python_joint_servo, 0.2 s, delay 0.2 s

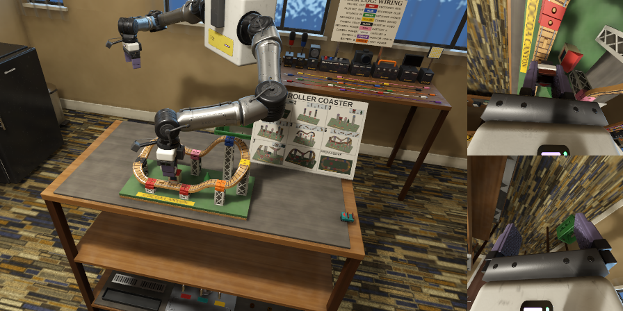R joints 35 66 -39 127 73 -100 50, 386 -339 208, 0 0 -100, 0 -100 0, 94. L joints 57 58 -66 82 75 -83 -16, 543 443 127, 0 -2 -100, -61 -79 2, 27. Torso joints 420. Base. Camera 851 1215 782, -48 -66 -58, -83 55 6
right.servo_j([0.609, 1.149, -0.684, 2.223, 1.276, -1.753, 0.881])
right.gripper.move(0.094)
left.servo_j([0.990, 1.014, -1.145, 1.440, 1.307, -1.452, -0.285])
left.gripper.move(0.027)
torso.move(0.420)
base.move(0.000, 0.000, 0.000)

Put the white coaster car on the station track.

right.servo_j([0.608, 1.150, -0.684, 2.223, 1.277, -1.751, 0.881])
left.servo_j([0.996, 0.912, -1.165, 1.311, 1.266, -1.416, -0.418])
left.gripper.move(0.000)
